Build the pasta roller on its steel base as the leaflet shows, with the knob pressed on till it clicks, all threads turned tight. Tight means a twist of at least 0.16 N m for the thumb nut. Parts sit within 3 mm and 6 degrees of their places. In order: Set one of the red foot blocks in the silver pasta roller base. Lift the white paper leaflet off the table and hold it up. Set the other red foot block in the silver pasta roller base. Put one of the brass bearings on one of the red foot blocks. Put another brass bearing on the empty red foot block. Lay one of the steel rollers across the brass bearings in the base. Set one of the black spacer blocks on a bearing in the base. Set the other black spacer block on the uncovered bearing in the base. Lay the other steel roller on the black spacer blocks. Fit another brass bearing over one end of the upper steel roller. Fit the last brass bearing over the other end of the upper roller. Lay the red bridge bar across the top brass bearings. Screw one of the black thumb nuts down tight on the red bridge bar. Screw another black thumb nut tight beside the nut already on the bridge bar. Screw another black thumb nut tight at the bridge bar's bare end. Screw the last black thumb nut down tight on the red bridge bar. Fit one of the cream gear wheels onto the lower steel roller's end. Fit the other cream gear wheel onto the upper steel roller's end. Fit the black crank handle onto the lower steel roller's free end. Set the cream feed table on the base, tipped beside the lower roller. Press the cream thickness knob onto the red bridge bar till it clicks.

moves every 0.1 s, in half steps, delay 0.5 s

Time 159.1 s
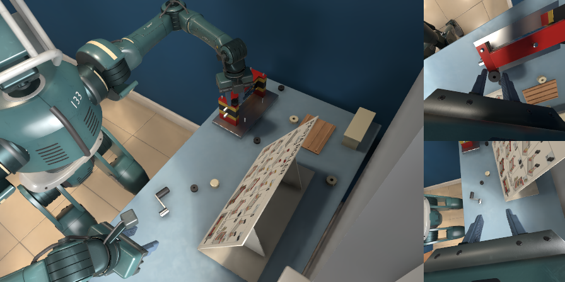C553 R459667312528582549584504445050e372636268 L512701444500600500599500513024e464650501

L500500500500618503500
L500500500500618503500
L500500500501618501500
L500500500501618501500
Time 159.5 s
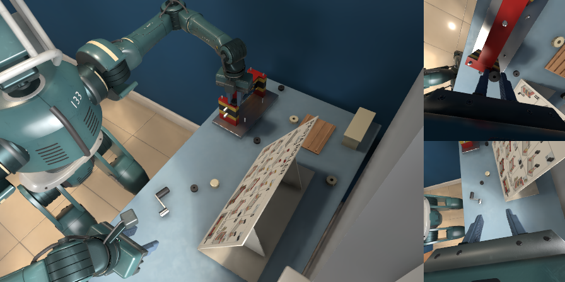C553 R459667312528582549584504445050e372636268 L512701444500600500580500440023e464649501

L500500500501618501500
L500500500501618501500
L500500500501618501500
L500500500501616501500e500504497
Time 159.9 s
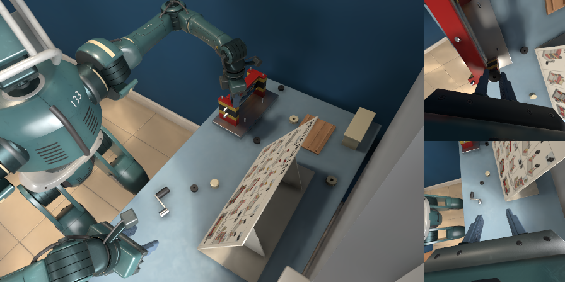C553 R459667312528582549584504445050e372636268 L512701444500600500493500400023e464650501

L500500500500616503500
L500500500500618503500
L500500500501618501500
L500500500500618503500
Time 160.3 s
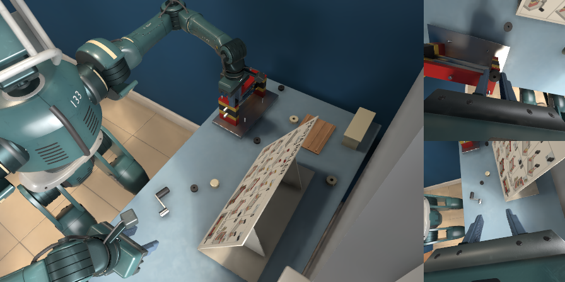C553 R459667312528582549584504445050e372636268 L512701444500600500425500434023e464649501

L500500500500618503500
L500500500500618503500
Re501500499 L500500500500618503500e501506499
L500500500501618501500
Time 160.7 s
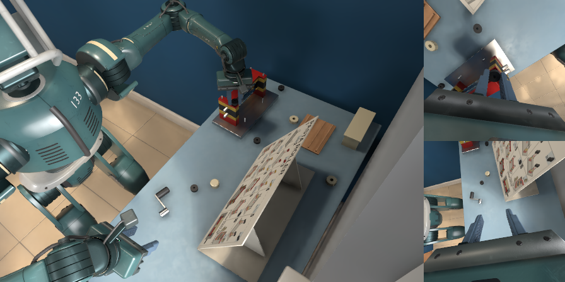C553 R459667312528582549584504445050e372637268 L512701444501600500404500528023e464650501

L500500500501618501500
L500500500501618501500
L500500500501618501500
L500500500501602501510
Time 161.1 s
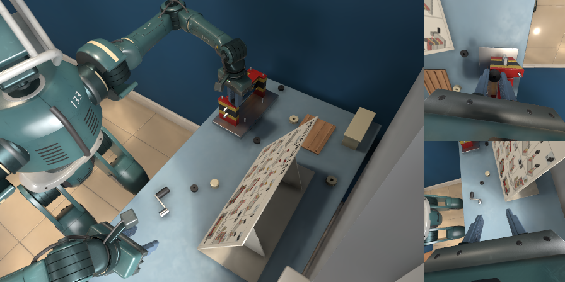C553 R459667312528582549584504445050e372637268 L512701444500600500452500588023e464650501

L500500500501518501508
L500498500500430500500
L500500500500390500500
L499500501500382500500e501506499
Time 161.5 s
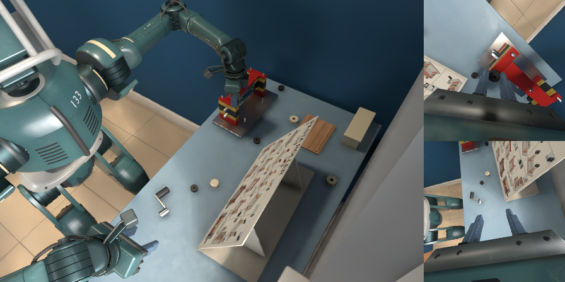C553 R459667312528582549584504445050e372637268 L512701444501600500538500592023e464650501

Re497494500 L500500500501382499500
Re496490499 L500500500501382499500e500504500
L500500500500382500500
L500500500499382499500
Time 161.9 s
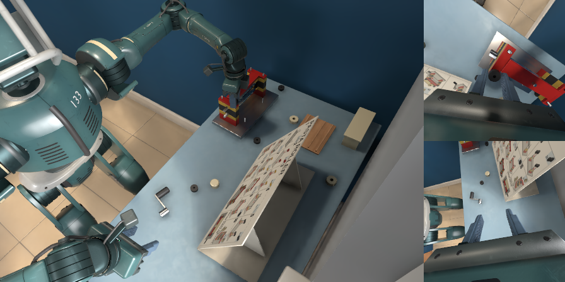C553 R459667312528582549584504445050e372637268 L512701444500600500511500599031e464649501

L500500500500382500500
L500500500500384500500
L500500500501384499500
L500500500501382499500
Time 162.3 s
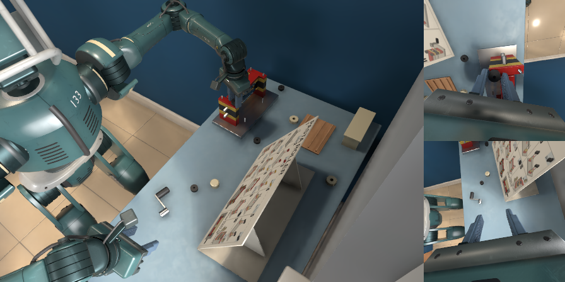C553 R459667312528582549584504445050e372636268 L512701444500600500429500570031e464650501

L500500500500382497500
L500500500499382499500e497504500
L500500500500382500500
L500500500500382500500
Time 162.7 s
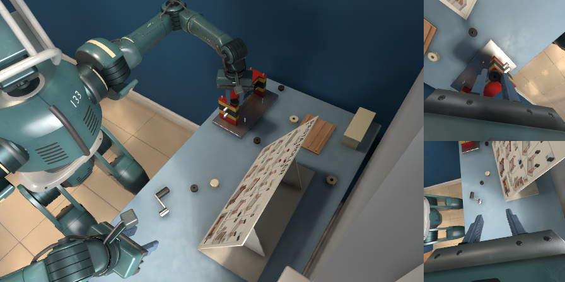C553 R459667312528582549584504445050e372636268 L512701444500600500401500489031e464650501

L500500500501382499500
L500500500501382499500
L500500500500384500500
Re501500499 L500500500499384499500e500506500
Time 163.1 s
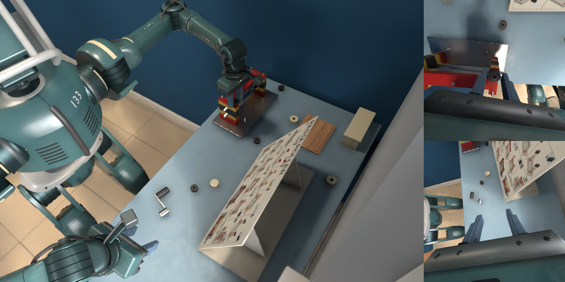C553 R459667312528582549584504445050e372636268 L512701444500600500446500416031e464650501

L500500500500382497500
L500500500501382499500
L499502501500382500500
L500500500500382500500
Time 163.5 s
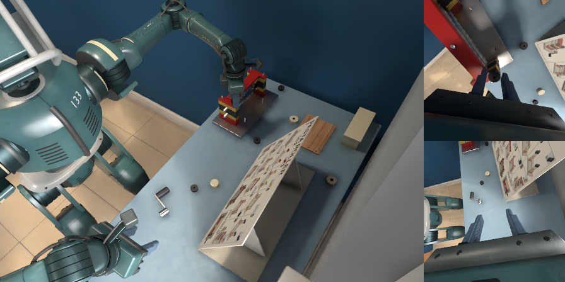C553 R459667312528582549584504445050e372636268 L512701444500600500532500405031e464649501

L500500500500382500500
L501498499500392500500
L500500500500432500500
L500500500
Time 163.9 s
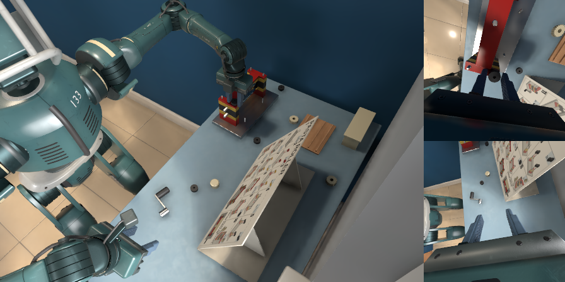C553 R459667312528582549584504445050e372636268 L512701444500600500594500465031e464650501

hold
L500500500500500500500
hold
L500500500500508500482
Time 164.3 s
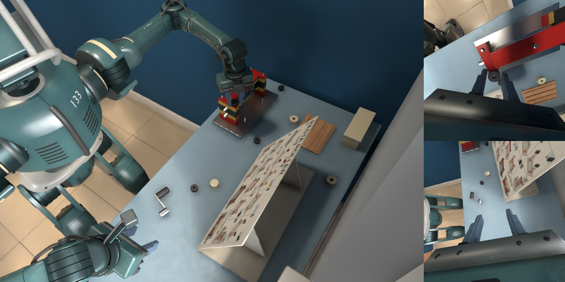C553 R459667312528582549584504445050e372636268 L512701444500600500592500538031e464649501

L499500499500550500500e499506499
L499500499500594500500
L500500500500614500500
L500500500500618500500
L500500500499618501500
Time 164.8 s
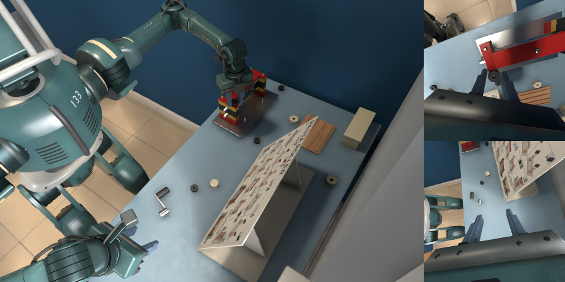C553 R459667312528582549584504445050e372636268 L512701444500600500593500536026e464649501

L500500500500618503500
L500500500501618501500
Re501500499 L500500500500618500500e500506500
L500500500501618501500
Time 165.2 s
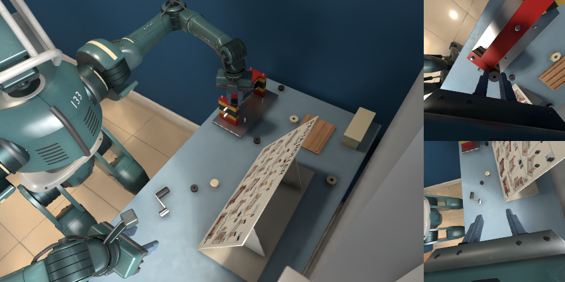C553 R459667312528582549584504445050e372636268 L512701444500600500591500460023e464650501

L500500500501618501500
L500500500500616503500
L500500500501616501500
L500500500501618501500
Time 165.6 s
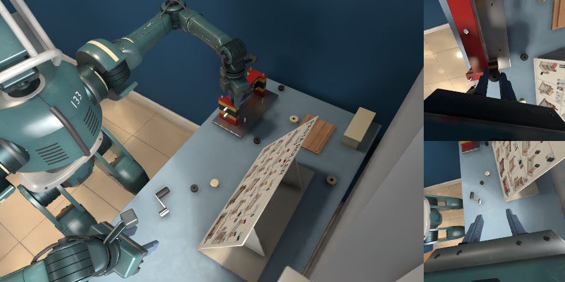C553 R459667312528582549584504445050e372636268 L512701444501600500515500401023e463650501

L500500500501618501500
L500500500499618501500e500504497
Re501494501 L500500500500618503500
L500500500501618501500
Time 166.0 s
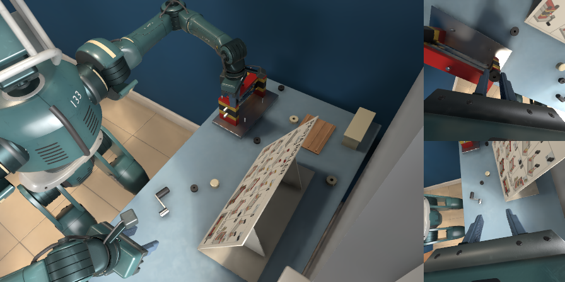C553 R459667312528582549584504445050e372636268 L512701444500600500442500419023e464650501

L500500500499618501500
L500500500500618503500e500504497
L500498500501618501500
L500498500500618503500
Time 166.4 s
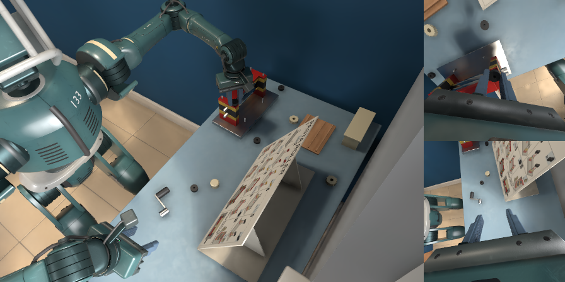C553 R459667312528583549584504445050e372636268 L512701444500600500400500506023e464650501

L500498500500618503500
L500498500501618501500
L500498500501618501500
L500498500501618501500
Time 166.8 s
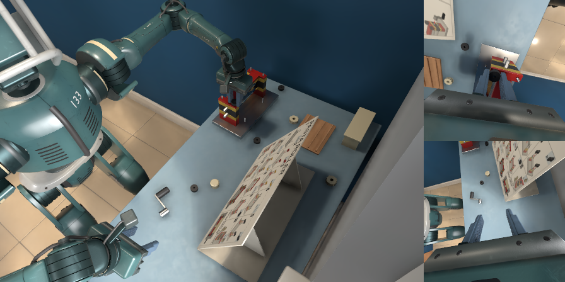C553 R459667312528582549584504445050e372636268 L512701444501600500434500575023e464650501

Re501500499 L500498500501600501510e501506499
L500498500501518501508
L500498500500432500500
L499502501500392500500
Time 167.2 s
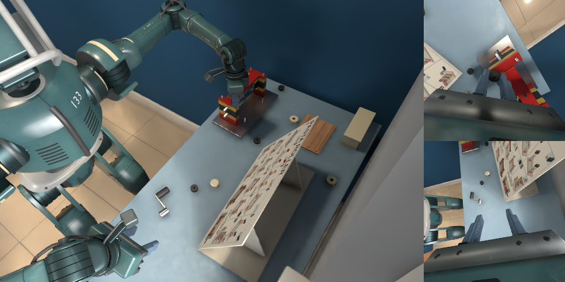C553 R459667312528582549584504445050e372636268 L512701444500600500517500599023e464649501

L500502500500384500500
L500500500501384499500
L500500500501384499500
L500500500500384500500
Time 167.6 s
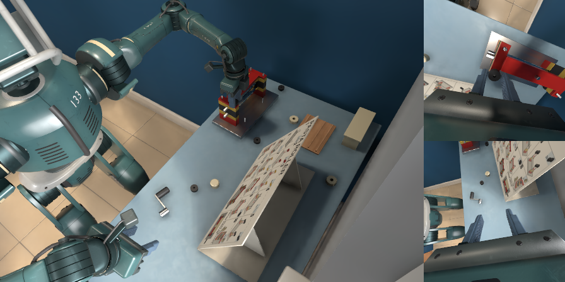C553 R459667312528582549584504445050e372636268 L512701444500600500532500595031e464650501

L500500500500384500500e499504499
L500500500500384500500
L500500500499384499500
L500500500501384499500
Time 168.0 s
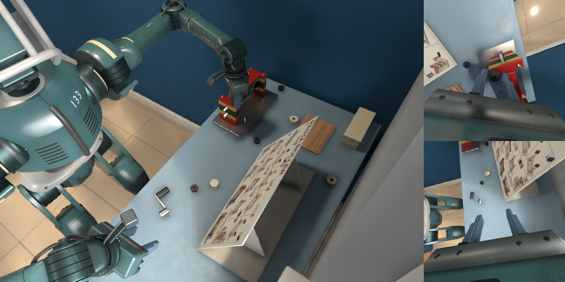C553 R459667312528582549584504445050e372636268 L512701444500600500439500579031e464650501

L500500500501384499500
L500500500500384500500
L500500500499382499500
Re501500499 L500500500500382497500e499506501
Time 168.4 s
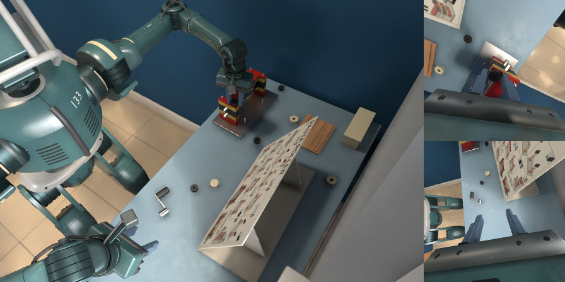C553 R459667312528582549584504445050e372636268 L512701444500600500401500514031e464650501

L499500499501384499500
L500498500500384500500
L499502501500384500500
L500500500501384499500
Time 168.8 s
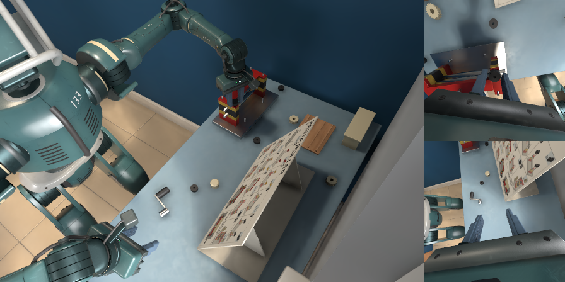C553 R459667312528582549584504445050e372636268 L513701444500600500427500432031e464649501

L500500500501384499500
L500500500499384499500
L500500500499384499500e499504499
L500500500500384500500
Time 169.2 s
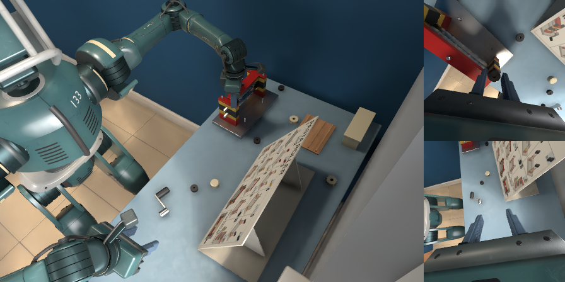C553 R459667312528582549584504445050e372636268 L512701444500600500506500400031e464650501

L501500499500400500482
L500500500500482500500
L500500500500570500500
L500500500500610500500
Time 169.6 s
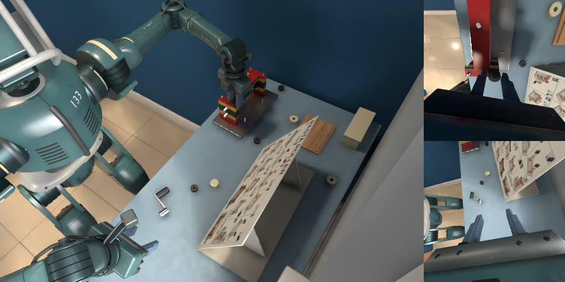C553 R459667312528582549584504445050e372637268 L512701444500600500581500441031e463650501

L500500500501616501500
Re501500499 L500500500501616501500e501506499
Re497492500 L500500500499618501500
L500500500500618503500
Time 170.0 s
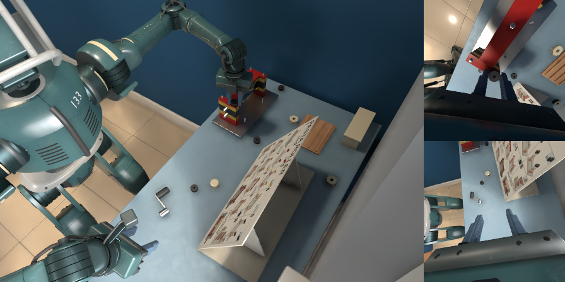C553 R459667312528582549584504445050e372637268 L512701444500600500589500454025e464650501

L500500500501616501500
L500500500500616500500
L500498500500618500500
L500498500500618500500
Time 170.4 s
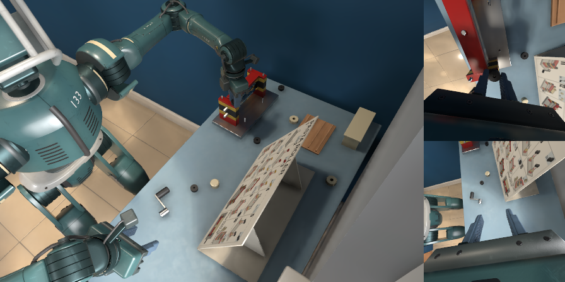C553 R459667312528582549584504445050e372636268 L512701444500600500521500402025e464650501

L500498500501616501500
L500498500501616501500
L500498500499618501500
Re499500499 L500498500499618501500e500506500
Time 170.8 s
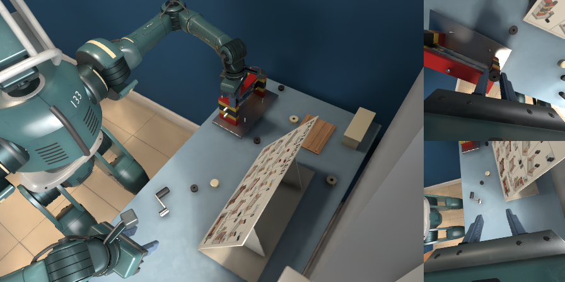C553 R459667312528582549584504445050e372636268 L512701444500600500437500422025e464650501

L500498500501618501500
L500498500501618501500
L500500500501618501500
L499500499499620501500
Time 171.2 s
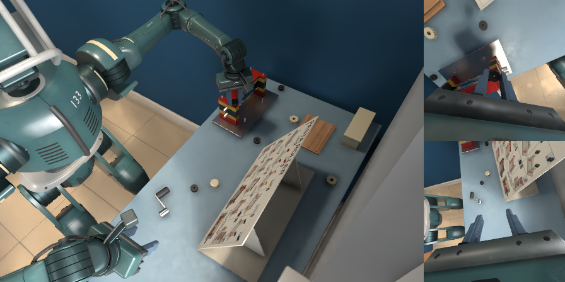C553 R459667312528582549584504445050e372636268 L512701444500600500400500499025e463649501

L499500499499612501500
L500500500500570500500
L500500500500526500500
hold
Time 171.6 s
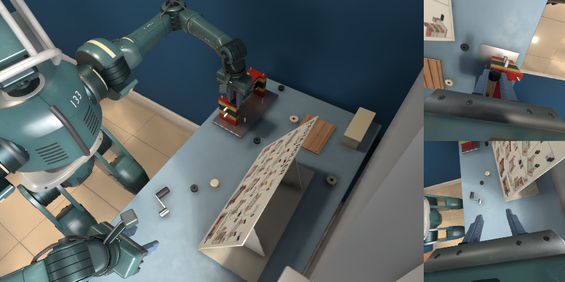C553 R459667312528582549584504445050e372636268 L512701444500600500435500576026e464650501

hold
L500500500501504501510
L500500500501504501509
L500500500500502500500
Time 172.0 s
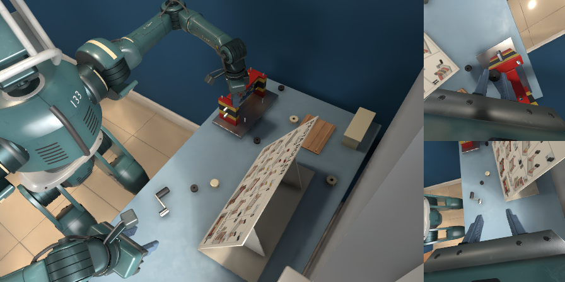C553 R459667312528582549584504445050e372636268 L512701444500600500482500598024e463650501

hold
L500496500
L499476499
L495458493500498500510
L479470463500486500500
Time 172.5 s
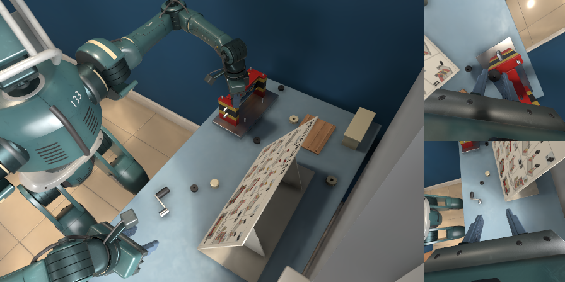C553 R459667312528582549584504445050e372636268 L512701444500600500484500599033e464649501

L465494431500474500500
L454514416500462500500
L452526415500454500500
L454532416500450500500
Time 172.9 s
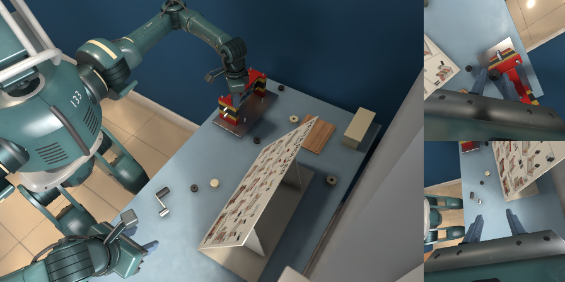C553 R459667312528582549584504445050e372636268 L512696443500600500483500599033e464649501

Re500502500 L454532416500446500500e551486452
L454532416499442499500e552482442
L457532416499440499500
L454534416499440501500
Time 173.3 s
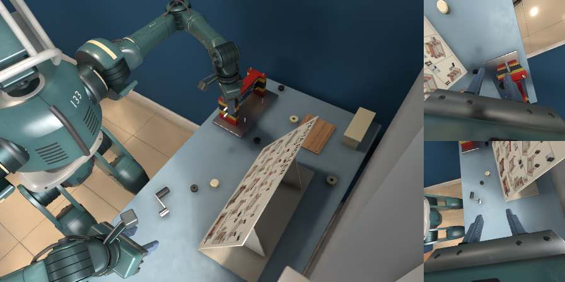C553 R459667312528582549584504445050e372636268 L503698427500600500457500590043e472648495

L454534416497442500500
L454534416499446499500
L455534418500450500500e542500404
L458536420499454499500
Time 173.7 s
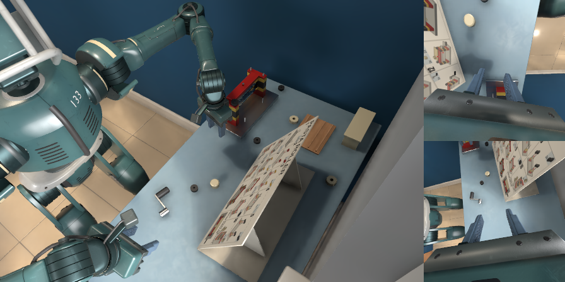C553 R459667312528582549584504445050e372636268 L494704410501600501428500569043e484645482

L462538429499462499500
L473538452497476500500
L486536474499488501500
L495522490
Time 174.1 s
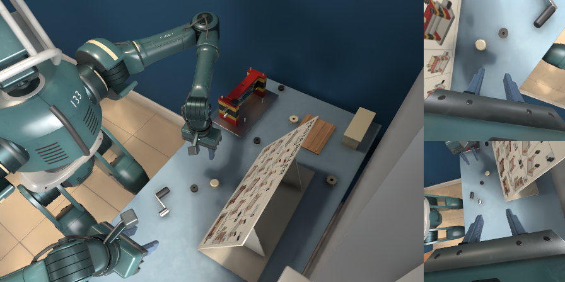C553 R459667312528583549584504445050e372636268 L484712392500600501406500534043e495645462

hold
hold
L499514501
L497530500499500499500
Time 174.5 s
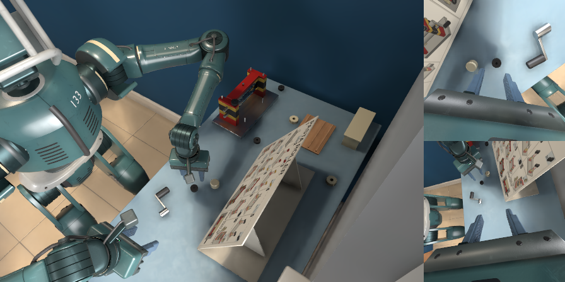C553 R459667312528582549584504445050e372636268 L477720378500600500401500510043e498649447

L499536499
L500536500
L500530500
L500522500
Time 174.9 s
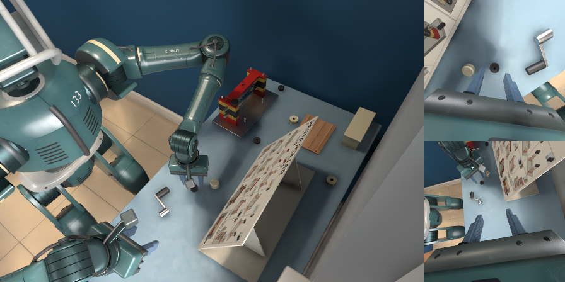C553 R459667312528582549584504445050e372636268 L476723378500600500400500509043e498650447

L500512500
hold
hold
L500500500500500500471
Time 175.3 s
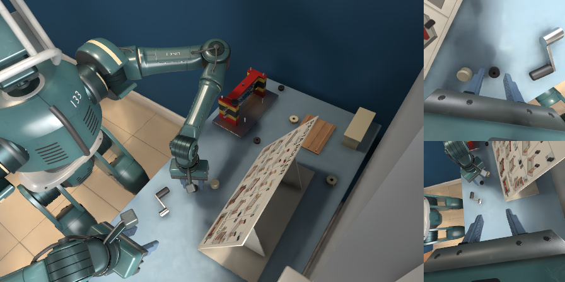C553 R459667312528582549584504445050e372636268 L476730378500600500400500509043e498654446

hold
hold
hold
hold
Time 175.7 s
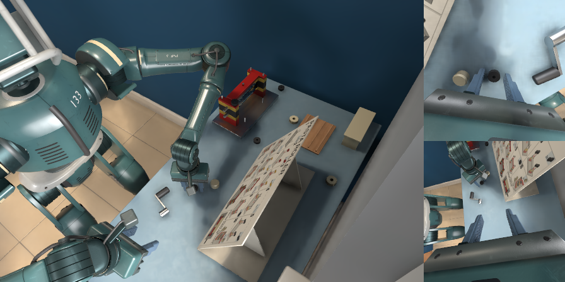C553 R459667312528582549584504445050e372636268 L476733378500600500400500509043e498655446

hold
hold
hold
L505480510500494500500e499482510
